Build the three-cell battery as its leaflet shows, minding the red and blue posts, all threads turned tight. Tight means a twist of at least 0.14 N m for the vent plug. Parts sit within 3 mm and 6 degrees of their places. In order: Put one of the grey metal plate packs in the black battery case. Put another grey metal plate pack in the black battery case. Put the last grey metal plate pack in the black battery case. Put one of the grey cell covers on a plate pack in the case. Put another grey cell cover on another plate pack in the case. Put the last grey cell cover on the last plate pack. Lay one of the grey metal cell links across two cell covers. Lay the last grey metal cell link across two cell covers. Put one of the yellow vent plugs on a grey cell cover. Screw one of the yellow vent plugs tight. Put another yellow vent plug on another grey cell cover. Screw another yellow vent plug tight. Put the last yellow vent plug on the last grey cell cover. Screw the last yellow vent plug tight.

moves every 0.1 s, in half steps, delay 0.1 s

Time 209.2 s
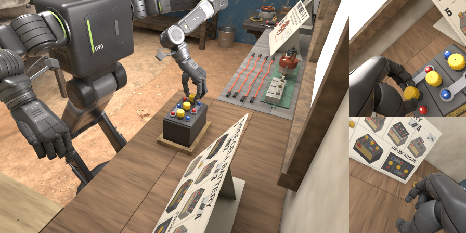C537 R434608358500600500581500441020t515522624i515572626m506544574r490541566l479539559e339581380 L518629455500600501421499561019t515470624i524437625m506436625r490459557l479459552e542557529

L501502502498606501500i498509497r499498499e484482593
L501502502499594503500e482462554
L500502500499584503500
L500502500498572501500
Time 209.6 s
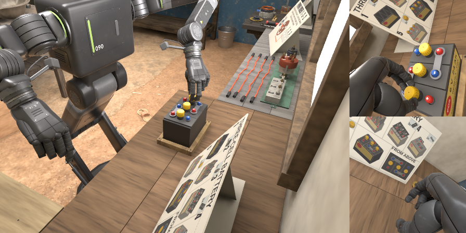C537 R434608358500600500581500441020t515522624i515572626m506544574r490541566l479539559e339581380 L517629455500600501473499596018t516470624i524436625m506436625r490457556l478458551e539552547

L503502501498560501500
L503502501500552500500e499488491
L503502498500548500500e507526503
L502502499501554502500e513560513
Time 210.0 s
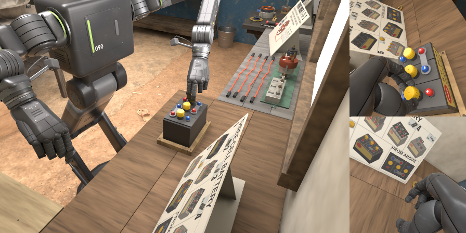C537 R434608358500600500581500441020t515522624i515572626m506544574r490541566l479539559e339581380 L518629455501600501521499598019t516470624i523436625m506436624r490457556l478458551e538545546

L503502501501564502500e515582505
Re500498500 L501502502499574503500e515588493
L501502502499586503500
L501502502501600502500
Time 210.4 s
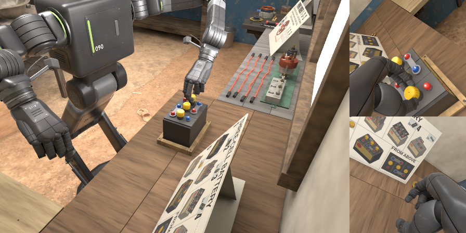C537 R434608358500600500581500441020t515522624i515572626m506544574r490541566l479539559e339581380 L518629455501600500557499582018t516470624i523436625m506437624r490457556l478458551e540559547

L500502500501612502500t500483494i499510497m500506498
L500502500501616502500
L500502500501618502500e503510394
L498502501501618502500
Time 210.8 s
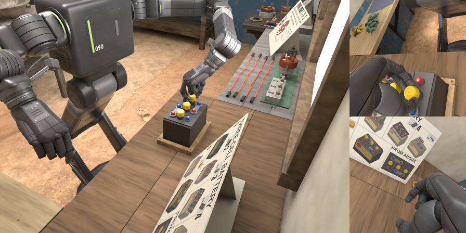C537 R434609358500600500581500441020t515522624i515572626m506544574r490541566l479539559e339581380 L518630455500600499599500514018t516469624i524436625m506436625r490457556l478458551e543567533

L498500501502618499500e490486395
L498500501502618499500
L498500501502600499500e484486423
L499500503503560501500
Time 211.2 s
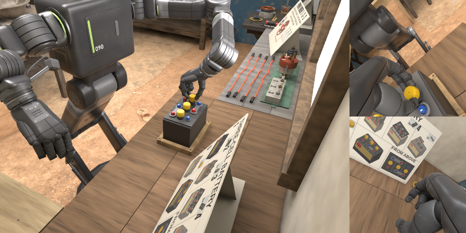C537 R434609358500600500581500441020t515522624i515572626m506544574r490541566l479539559e339581380 L518630455500600499579499438018t516470624i524436625m506436625r490457556l478458551e541566513

L501500502502522499500
hold
hold
Lt499486496i499508498
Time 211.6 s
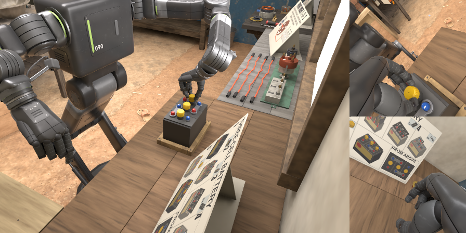C537 R434609358500600500581500441020t515522624i515572626m506544574r490541566l479539559e339580380 L518630455500600500567500426018t516470624i524436625m506436625r490457556l478458551e540565507

L499498503t500494498i499503499m500502499
L499496503502494499500t500501500i500499500m500499500
L501496502500486500500
L501496502500468500500t500501500i500498500m500498500
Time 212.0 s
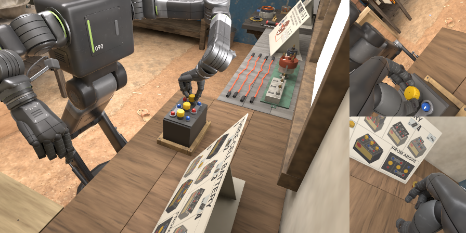C537 R434609358500600500581500441020t515522624i515572626m506544574r490541566l479539559e339580380 L518630455500600500569500428021t516472624i524435625m506435625r490457556l478458551e540565507

L502498503500448500500t500502500i500498500m500498500e508500535
L500498504500420500500t500504500i500496500m500496500
L500498504500398500500m500498500e513502580
L499498503500386500500m500498500r500502504l500501504
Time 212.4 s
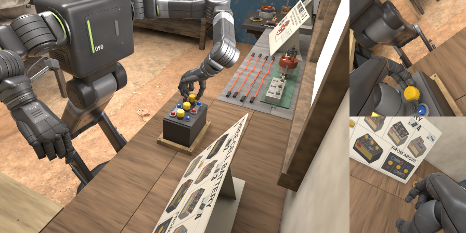C537 R434609358500600500581500441020t515522624i515572626m506544574r490541566l479539559e339581380 L518629455500600500593500462028t515474624i524432625m506432625r490457556l478458551e542565514

L501498502500384500500l500501503e504494599
L501498502498382501500i499499500r500502507l501502506
L501498502497384499500r500500504l501501503e491480598
L499500503497394499500r500500504l500500503
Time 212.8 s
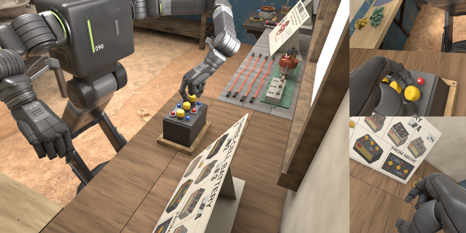C537 R434608358500600500581500441020t515522624i515572626m506544574r490541566l479539559e339580380 L518629455500600501591499541030t515476624i524430626m506431625r490459562l478460556e543565534

L500498500497402499500l500500502e485462566
L501500502498414501500r500500502
L501498502498428501500e487454525
L501498502500438500500r500501501l501500501
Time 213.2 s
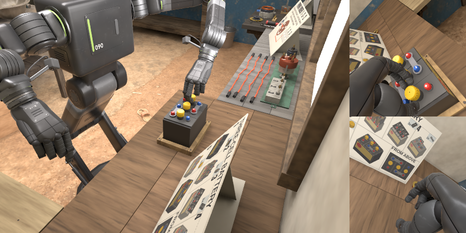C537 R434608358500600500581500441020t515522624i515572626m506544574r490541566l479539559e338580381 L518629455500600501553499585031t515476624i523430626m506431625r490459564l478461558e540558547

L500498500500442500500r500501501e491452501
L498498501500442500500
L498500501500440500500
L501498502500438500500
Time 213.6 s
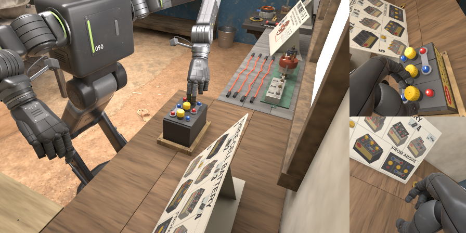C537 R434609358500600500581500441020t515522624i515572626m506544574r490541566l479539559e339581380 L517630455500600501509499600031t515476624i523430626m506431625r490460566l479461559e538550548

L503498501500438500500
L503500501500428500500
L502500499499410498500e515522445
L503498498499396498500
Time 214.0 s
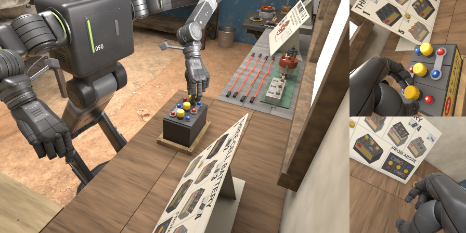C537 R434608358500600500581500441020t515522624i515572626m506544574r490541566l479539559e339581380 L517630456500600501462499593031t515476624i523430626m506431625r490460566l479461559e540555547

L502498496499388498500e515510386
L502500499500386500500
L502500499500382500500e500516370
L501502502502404499500t500495500i500505500m500504500
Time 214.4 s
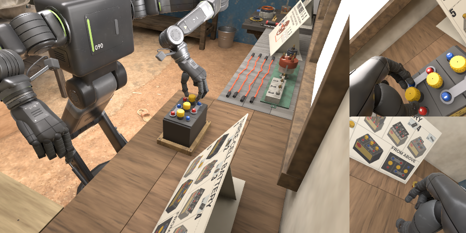C537 R434609358500600500581500441020t515522624i515572626m506544574r490541566l479539559e338580381 L518629455500600499408500540031t515476624i523430626m506431625r490460566l479461559e542558528

L499500503502446499500
L500500504503482501500i500506500m500504500
Lt500496500i500506500m500504501
Lt500501500i500506500m500504501
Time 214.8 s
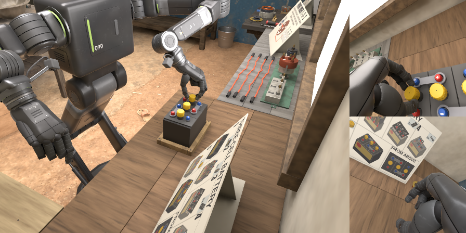C537 R434609358500600500581500441020t515522624i515572626m506544574r490541566l479539559e339580380 L518629455500600499400500507022t515472624i524435626m506435625r490460566l479461559e541560515

Lt500499500i500502500m500501500
Lt500492498i499503498m500502498
Lt501485496i499505498m500504498r500500497l500500498
Lt501481494i499508497m500507497
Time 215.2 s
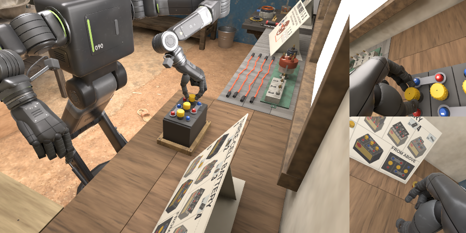C537 R434609358500600500581500441020t515522624i515572626m506544574r490541566l479539559e339580381 L518629455500600500400500507020t515472624i524437625m506436625r490460566l479461559e541560515

Lr500500497l501500497
Lt501483495i499510497m499508497r500500497
L501500502l501499498
Lr500500497l500500498
L501502502
L501502502500512500500r500499497l500500498
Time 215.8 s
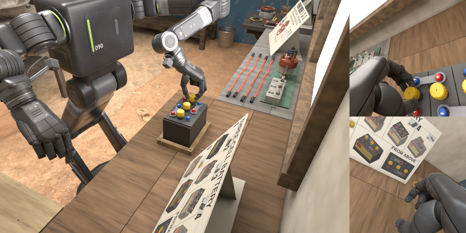C537 R434609358500600500581500441020t515522624i515572626m506544574r490541566l479539559e339580381 L518629455500600500400500507018t515471624i524438625m506437625r490460561l479460555e541560515

L501502502500538500500
L501502502500568500500e507484567
L502502503498594501500t502483495r500499498l500499498
L502502503501610502500e497484618
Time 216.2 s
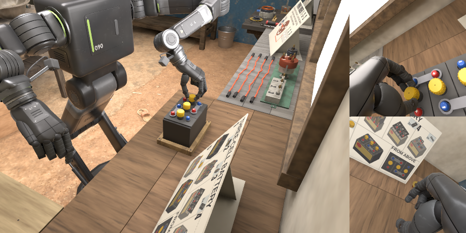C537 R434609358500600500581500441020t515522624i515572626m506544574r490541566l479539559e339580380 L518630455500600500405500530018t515471624i524438625m506437625r490459558l479460553e542559521

L502502503500618500500
L501502502498612501500t501483495r500499499l500499499e484484605
L501502502498598501500e483470570
L501502502498588501500
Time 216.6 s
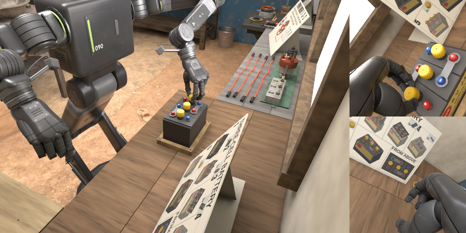C537 R434608358500600500581500441020t515522624i515572626m506544574r490541566l479539559e339580380 L518630455500600501444499583018t516471624i524438625m506437625r490459556l478459551e541556543

L501502502498576501500e488454510
L501502502498564501500
L503502501500556500500
L503502501500552500500e502504496
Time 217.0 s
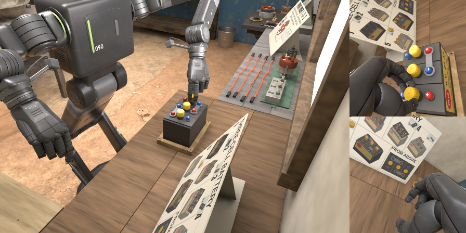C537 R434608358500600500581500441020t515522624i515572626m506544574r490541566l479539559e339580380 L517630455500600500504500600018t515470624i524438625m506437625r490458556l478458551e538547547

L503502501500552500500e509544511
L504502502499560503500e514572510
L504502502499570503500
L503502501499578503500
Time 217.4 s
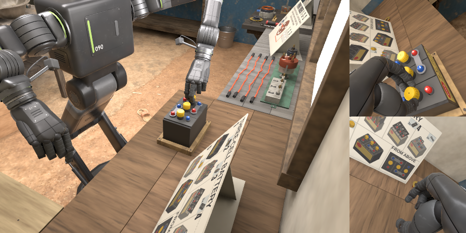C537 R434609358500600500581500441020t515522624i515572626m506544574r490541566l479539559e339581380 L517630455501600501541499591018t516471624i524438625m506437625r490458556l478458551e539552547

L503502501500592500500
L503502501500608500500e514532422
L502502499500616500500
L502502499501620502500e505516397
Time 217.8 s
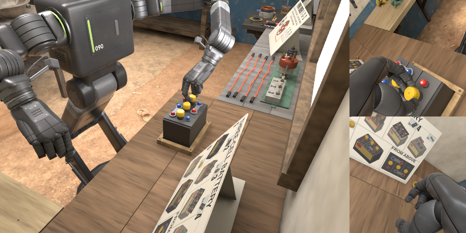C537 R434608358500600500581500441020t515522624i515572626m506544574r490541566l479539559e339580380 L518630455501600500581499559018t516470624i524438625m506437625r490458556l478458551e542561539

L501502502501618502500
L501502502500618500500e492502391
L500502500502616499500
L500502500502612499500e483496414
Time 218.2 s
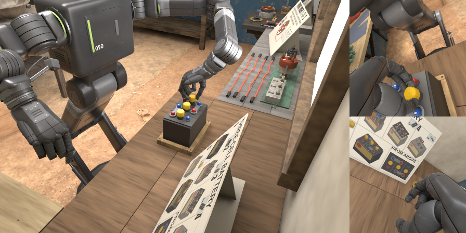C537 R434609358500600500581500441020t515522624i515572626m506544574r490541566l479539559e339581380 L518630455500600499596500471018t516471624i524438625m506437625r490458556l478458551e542564518

L501502502502578499500
hold
L502502503
hold
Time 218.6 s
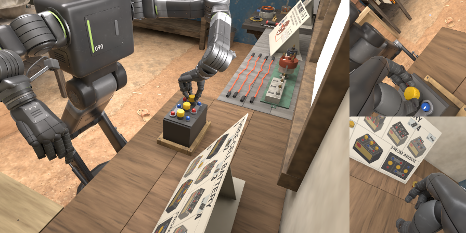C537 R434609358500600500581500441020t515522624i515572626m506544574r490541566l479539559e339580380 L518630455500600500567500426018t516471624i524438625m506437625r490458556l478458551e540563507

hold
L501500502t500491498i499505499m500504499
Lt500499500i500501500m500501500
L501498502500496500500t500501500i500499500m500499500
L501498502500486500500t500501500i500499500m500498500
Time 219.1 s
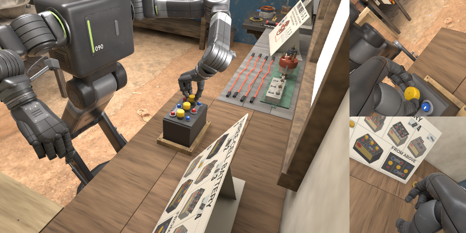C537 R434609358500600500581500441020t515522624i515572626m506544574r490541566l479539559e339580380 L518630455500600500567500426019t516471624i525437626m506437625r490458556l478458551e540563507

L503498501500468500500t500502500i500498500m500498500
L501498502500448500500t500502500i500497500m500497500e508500531
L502498503500420500500t500504500i499494500m500496500r500502502l500501501
L502498503500398500500t499502500r500502506l501502505e513498580
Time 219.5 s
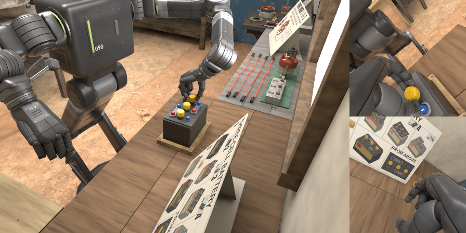C537 R434609358500600500581500441020t515522624i515572626m506544574r490541566l479539559e339581380 L517630455500600500585500447025t516474625i525434626m506433625r490458556l478458551e541564510

L502500503500386500500r500501505l500501504
L501498502499386498500r500500503l501502504e505492604
L499500503497384499500m501499500r500500502l501501504
L499498503498384501500r500500502l501501504e494480601
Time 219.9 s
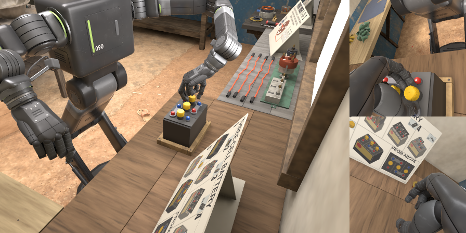C537 R434608358500600500581500441020t515522624i515572626m506544574r490541566l479539559e339580380 L518630455501600501598499521031t515476625i524430626m506431625r490460561l478461556e543563528

L499498503498392501500r500500502
L501496502497400499500r500500502e484460565
L501498502497414499500r500500502e485452543
L501500502498430501500r500500502
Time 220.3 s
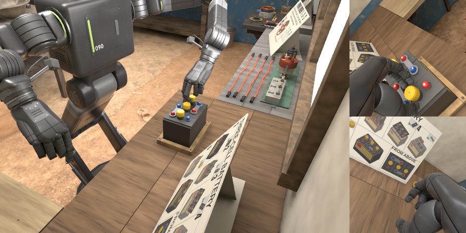C537 R434609358500600500581500441020t515522624i515572626m506544574r490541566l479539559e339580381 L518630455501600500559499581031t515476625i524430626m507430625r490460564l479461559e541558544

L502498499500440500500e488442503
L500500500500446500500e490454495
L500498500500446500500e495482503
L499498503500444500500
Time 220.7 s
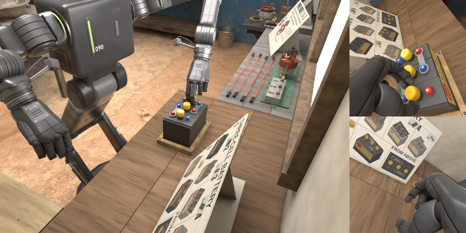C537 R434609358500600500581500441020t515522624i515572626m506544574r490541566l479539559e339581380 L518630455500600500521500598031t515476625i524430626m507430625r490460566l479461559e538548547

L502500503500442500500
L503500501500440500500
L502500499500434500500
L502498499500416500500
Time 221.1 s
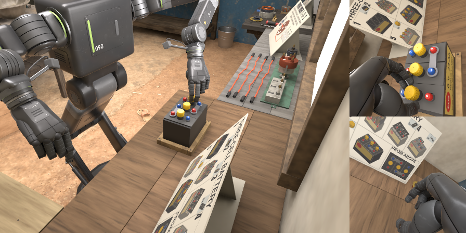C537 R434608358500600500581500441020t515522624i515572626m506544574r490541566l479539559e339581380 L517630455500600501486499599031t515476625i524430626m507430625r490460566l479461559e539551548

L502498499499402498500e517524434
L502498499499390498500e516514399
L502500499500386500500
L502498499500384500500e502512370
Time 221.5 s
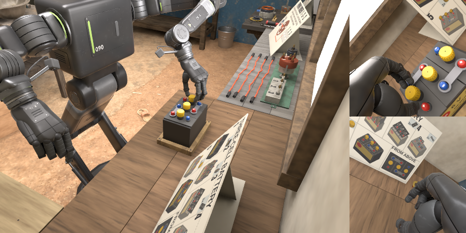C537 R434608358500600500581500441020t515522624i515572626m506544574r490541566l479539559e339581380 L518630455500600500423500563031t515476625i524430626m507430625r490460566l479461559e542557536

Re500500500 L500502500502394499500t500496500i500505500m500503500
L500500500502432499500t500495500i500506500m500505500e494506423
Lt500495500i500507500
Lt500495500i500507500m500505500
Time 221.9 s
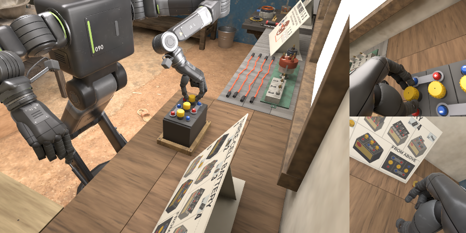C537 R434609358500600500581500441020t515522624i515572626m506544574r490541566l479539559e339581380 L517630455500600499400500509023t515472625i524435626m507434625r490460566l479461559e542560516

Lt500500499i500507500m500505500
Lt500496499i499503499m499502499
Lt501488497i499505498m499503498r500500498l500499499
Lt501481495i498507497m499505497r500500497l500500497
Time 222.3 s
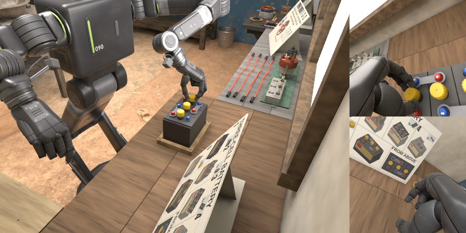C537 R434608358500600500581500441020t515522624i515572626m506544574r490541566l479539559e339581380 L518630455500600500400500509021t515473625i524438626m506436625r490460566l479461559e541559515

Lt502481494i499508497m500507497
Li499510496m500508497r500500497l501500497
L502500503i499510497r500500497
Li498510497l501499498
